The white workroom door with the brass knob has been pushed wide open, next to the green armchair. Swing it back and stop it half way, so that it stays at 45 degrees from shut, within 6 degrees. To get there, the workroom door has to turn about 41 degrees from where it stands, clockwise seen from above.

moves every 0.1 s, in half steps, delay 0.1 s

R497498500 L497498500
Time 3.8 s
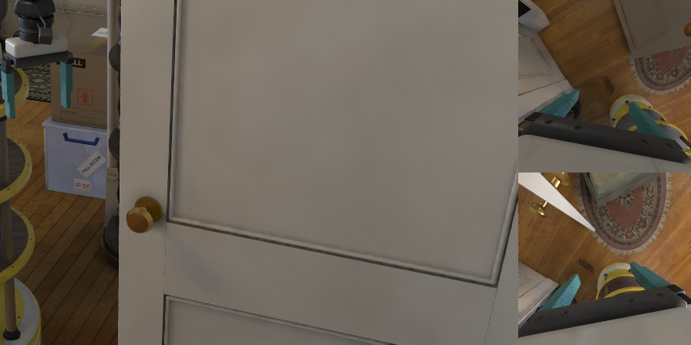C525 R398669659500600500423500437110e321566686 L471660738500600500423500437110e391566768

R487498500 L494498495
R472498503 L490500490501502498500
R451498505 L482504478502504494500
R428500507 L473508463503506492500
R413500508 L467510451505508491500
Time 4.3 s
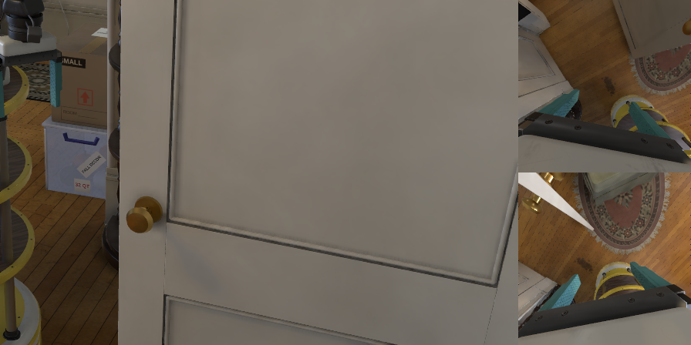C525 R388669660500600500423500437110e313561688 L467661733503600502421504439110e389565767

R406498510 L461514439505510491500
R403498511 L453516430506512489500
R404498509 L448518424507514488500
R406498510 L447520418508514486500
R405500512 L447520415508514486500
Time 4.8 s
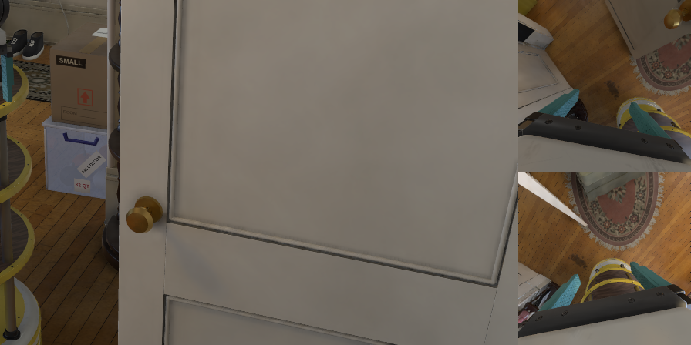C525 R364669662500600500423500437110e297555691 L457666716513599506416514448110e384562761

R404500509 L445520414508516486500
R404498509 L445520414508516486500
R409498510 L446522413507514485500
R417498509 L449522412505514487500
R434500507 L449522412507514488500
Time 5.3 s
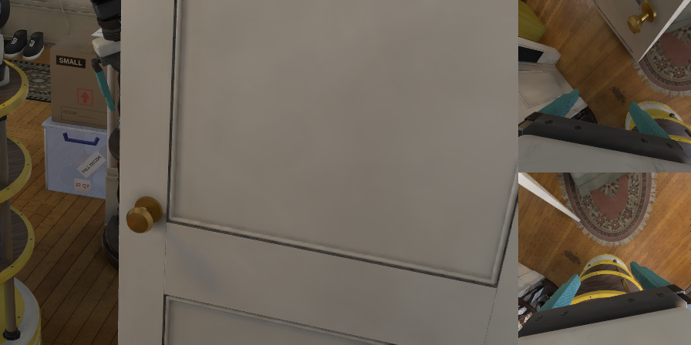C525 R336669665501600500423500437110e273550700 L441673688529595511412531464110e381563745

R455500506 L451522413508514486500e505522435
R475500503 L453522410508516486500
R490498503 L455522412508516486500
L456522410507514485500
L460522408505514487500
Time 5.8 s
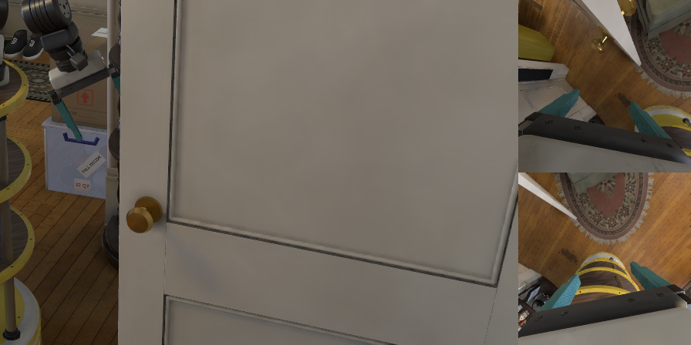C525 R330669665500600500423500437110e268550702 L428680663543589514413545479110e380570725

L463524408507516488500
L467526406508516486500
L474526403507514485500
L482528402507514485500
L498530405507516485500
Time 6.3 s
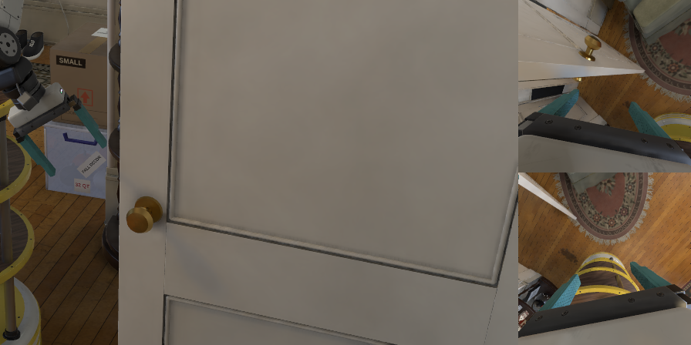C525 R330669665500600500423500437110e268550702 L420687636556581514418557495110e375585701

L517530407505516487500
L542526421505514487500
L562524440507514488500e512578456
L576518461506514489500
L580512479504512488500
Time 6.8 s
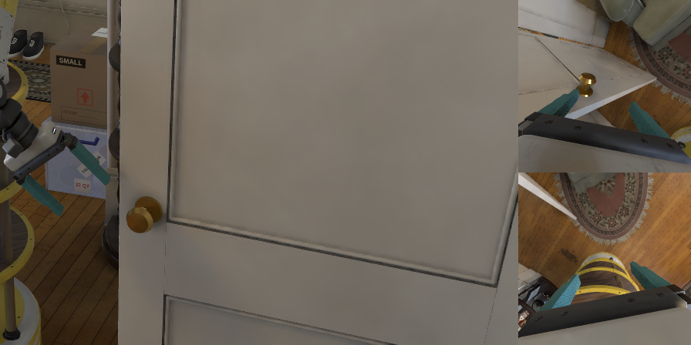C525 R330669665500600500423500437110e268550702 L432695615567573511426566510110e375605686

L572506493503510490500
L558504500503510492500
L543502503502506494500
L528500504501504496500
L515498504
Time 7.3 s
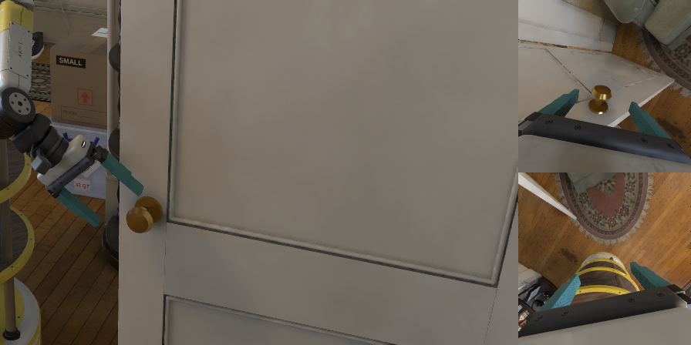C525 R330669665500600500423500437110e268550702 L446697614573568509431571517110e378611685

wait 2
L499498502
hold
R498500503
R498498503
R499498504
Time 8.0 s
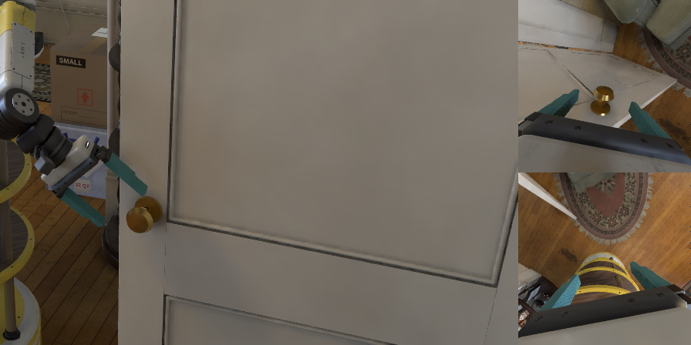C525 R330669665500600500423500437110e268550702 L447696614573568508432571518110e378611685

hold
hold
R499498502 L503500502
L515512504
L529528505
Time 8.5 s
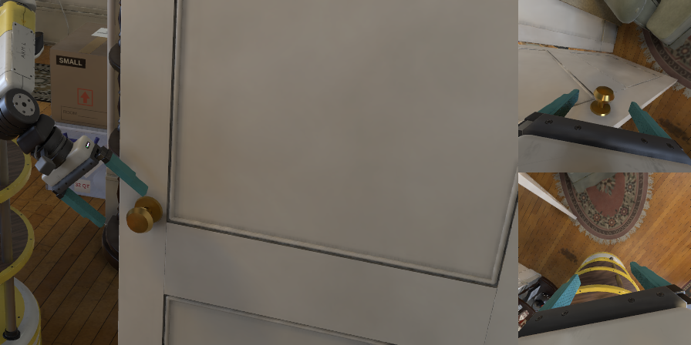C525 R330669665500600500423500437110e268550703 L448697614573568508432571518110e378611685

L542538505
L546542506
L536534505
L523520506
L510508503
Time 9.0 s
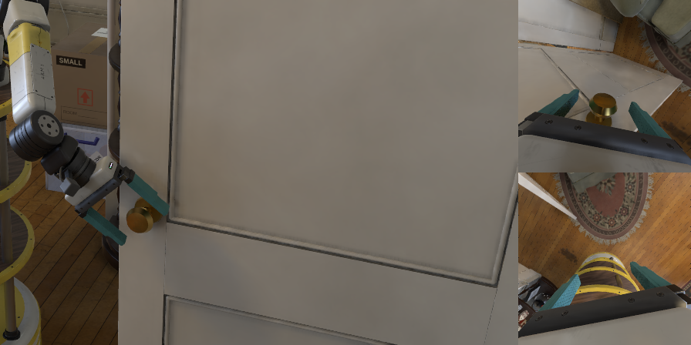C525 R330669665500600500423500437110e268550703 L459707615573568509432571518110e383621684

hold
hold
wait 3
L498496503
hold
hold
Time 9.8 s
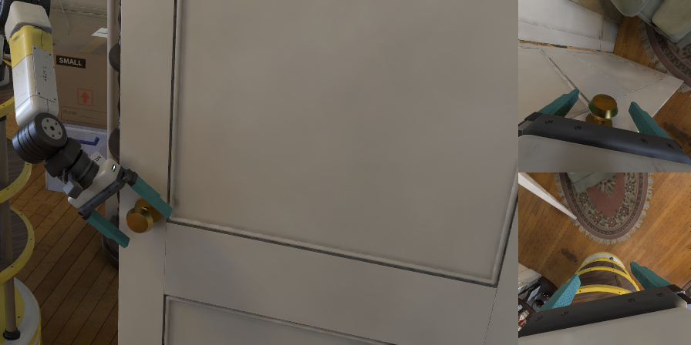C525 R330669665500600500423500437110e268550703 L459708615573568508432571518110e383621684

hold
L499498504500498500460
L499498504500498500460
L499498502500500500460
hold
L499500502500500500460
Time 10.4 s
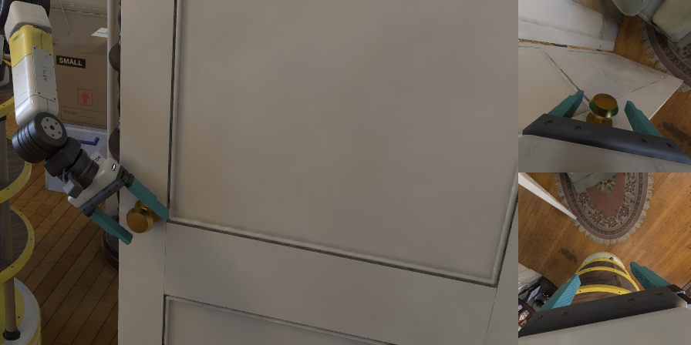C525 R330669665500600500423500437110e268550703 L459707615573568509432571517080e383622684

L499500502500500500460
L499498502500500500460
L499498504500500500460
hold
L499498502497500500460
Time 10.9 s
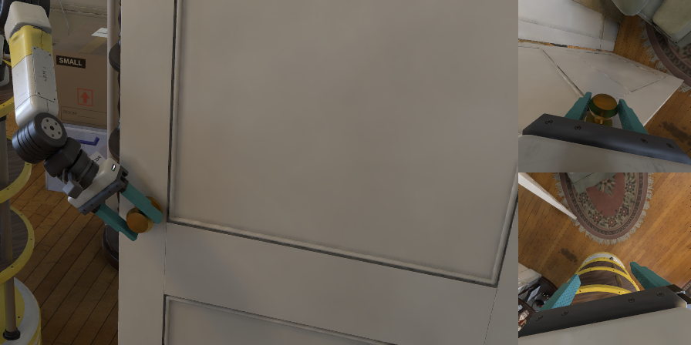C525 R330669665500600500423500437110e268550703 L459707615573568509432571518055e383622684

L496500502497500500490
L496500502500500500490
L498500506500500500490
L499500514
L503500532503502500500
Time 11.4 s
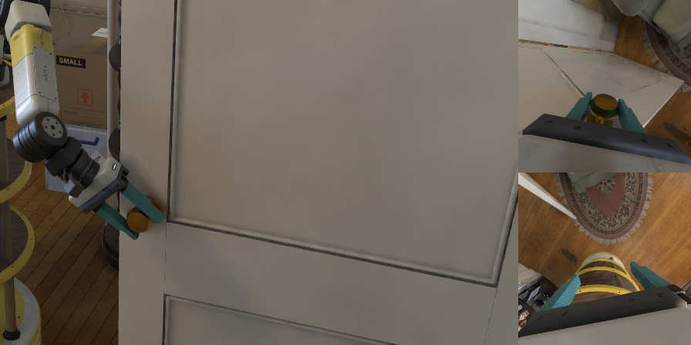C525 R330669665500600500423500437110e268550703 L459707616573568508432571518055e384620685

L509500553504502498500
L515500572507502498500
L520500589510502497500
L525500598510504497500
L530500605510504497500
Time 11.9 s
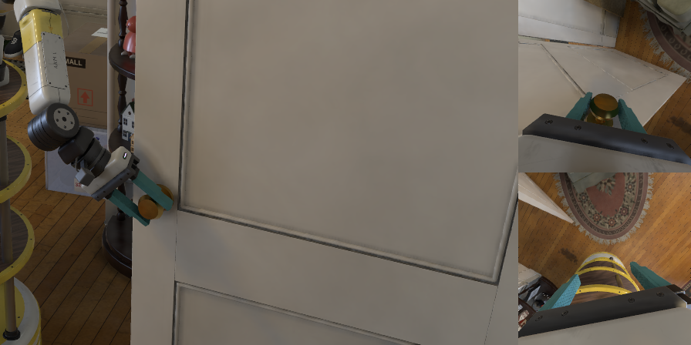C525 R330669665500600500423500437110e268550703 L464707632574566508434571523055e386610691

L533500607511504496500
L538498608511504496500
L540498605511504496500
L541498603511504496500
L545498601511504496500
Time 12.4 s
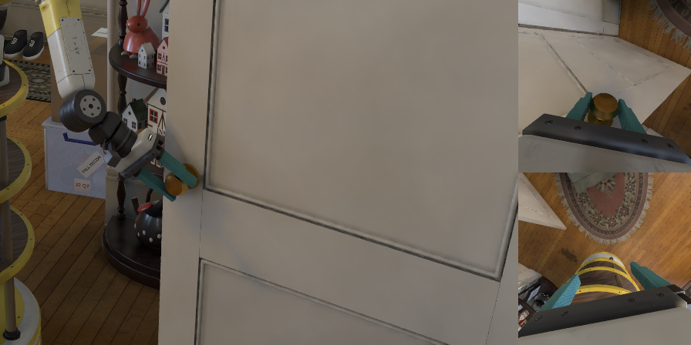C525 R330669665500600500423500437110e268550703 L476707662577563509438571533055e391596703

L548498601511504496500
L551498601512506494500
L555498599511506493500
L557498595511506493500
L559498594511506493500
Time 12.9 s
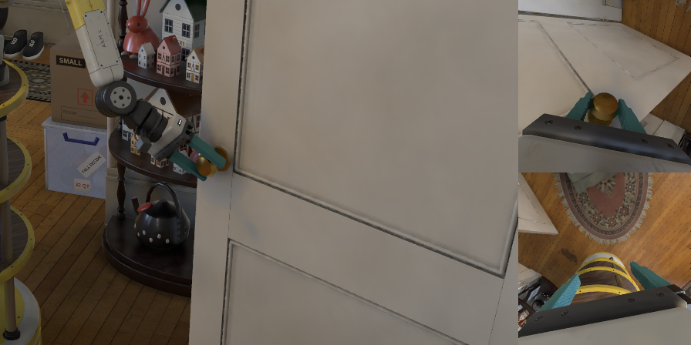C525 R330669665500600500423500437110e268550703 L492707687581558509444571542055e397594712

L561498591511506493500
L564498590511506493500
L566498587511506493500
L569498584509506492500
L568496581509506492500
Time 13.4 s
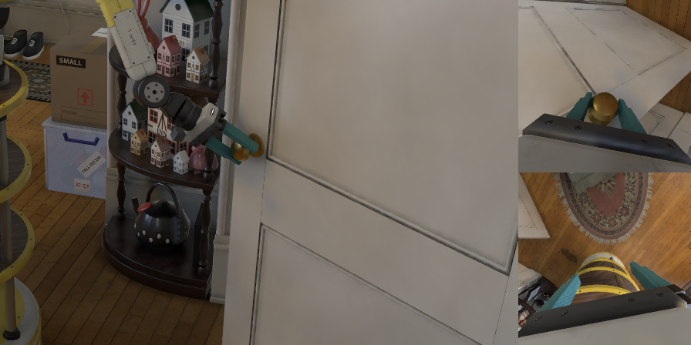C525 R330669665500600500423500437110e268550703 L509706708584554508450571549055e406596721

L569496577509504492500
L564496570509504492500
L560496562508504493500
L552496553505504494500
L542496543505502494500
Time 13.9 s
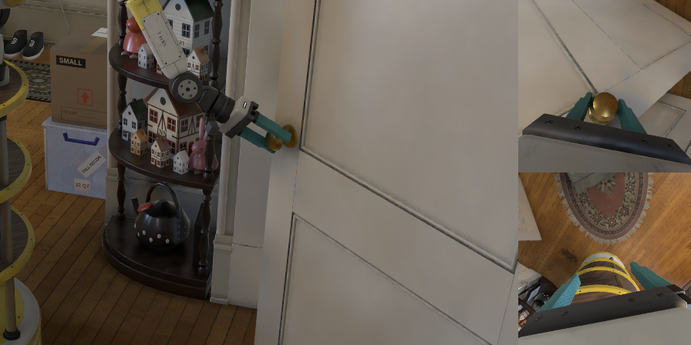C525 R330669665500600500423500437110e268550703 L530706727588548505458571556055e418603735

L530496533505502494500
L516498522
L505498514
hold
hold
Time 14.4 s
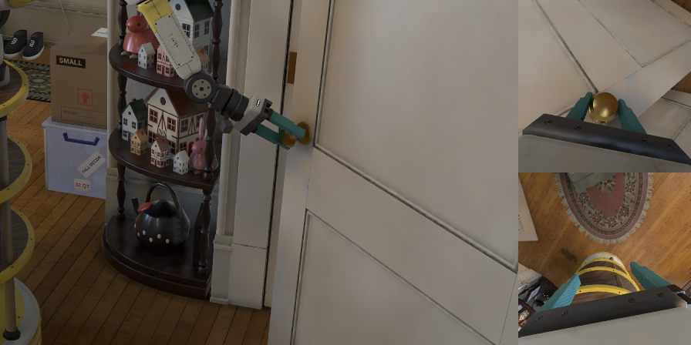C525 R330669665500600500423500437110e268550703 L536706731589546505460571558055e420606739

L497496500500500500500
hold
hold
hold
L499496502500500500533
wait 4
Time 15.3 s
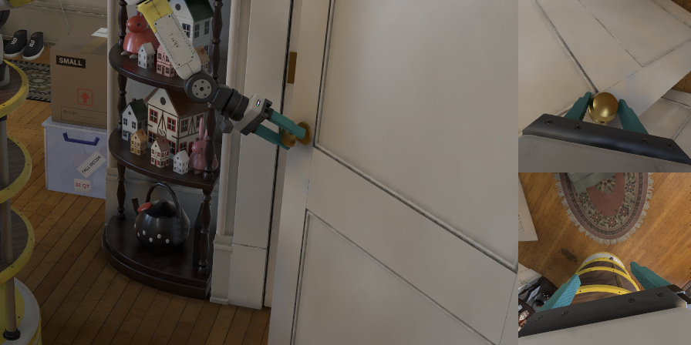C525 R330669666500600500423500437110e268550703 L536706732589546505460571558080e420606739

L497498500
L489494501501500498500
L472486503
L452476503501500498500
L434464500
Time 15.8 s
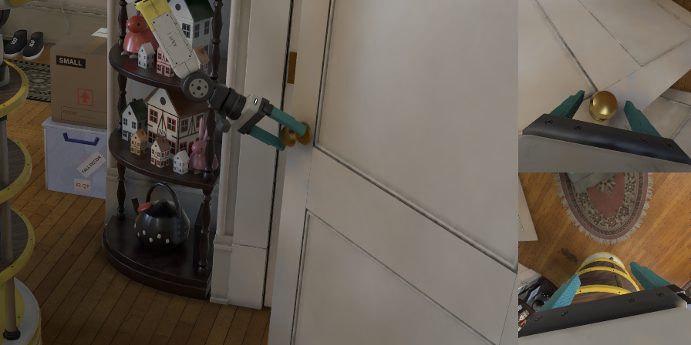C525 R330669665500600500423500437110e268550703 L533705732589546505460571558088e419604739

L422460495
L418458494
L425460495
L443470499
L463482499
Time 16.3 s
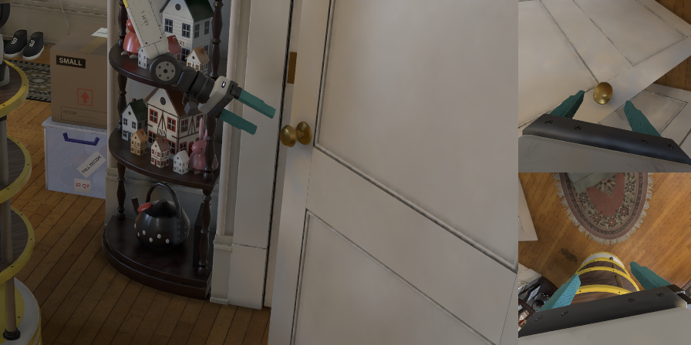C525 R330669666500600500423500437110e268550703 L513694731589545505461571558088e409588740

L483490499
hold
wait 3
L497498500
L496498499
hold
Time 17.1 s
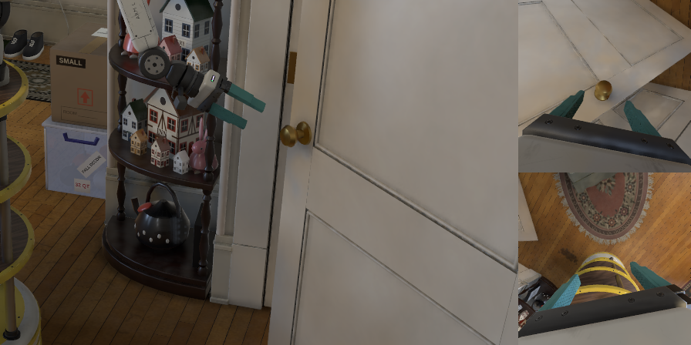C525 R330669665500600500423500437110e268550703 L509692731589545506460571558088e406585740

hold
hold
hold
hold
hold
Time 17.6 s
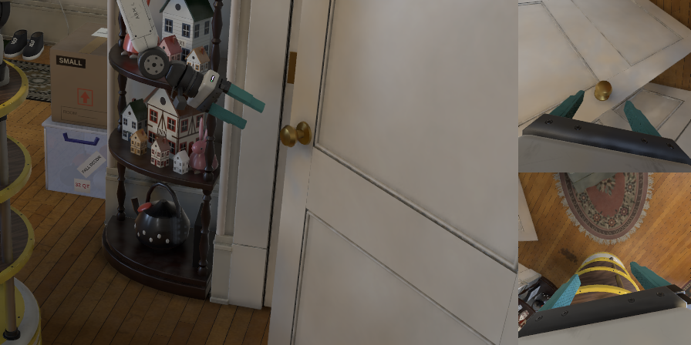C525 R330669665500600500423500437110e268550703 L509692730589545506460571558088e406585740

hold
hold
hold
hold
hold
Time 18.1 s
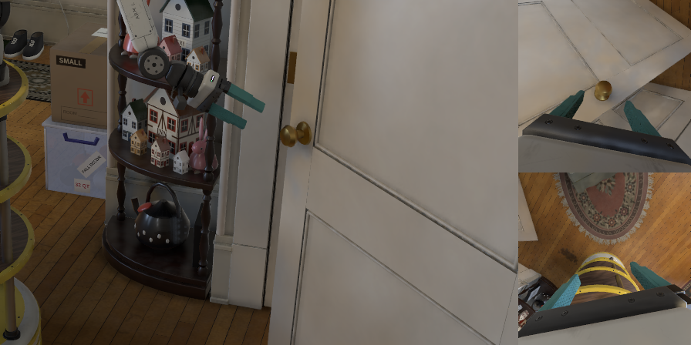C525 R330669665500600500423500437110e268550703 L509692730589545506460571558088e406585740

done
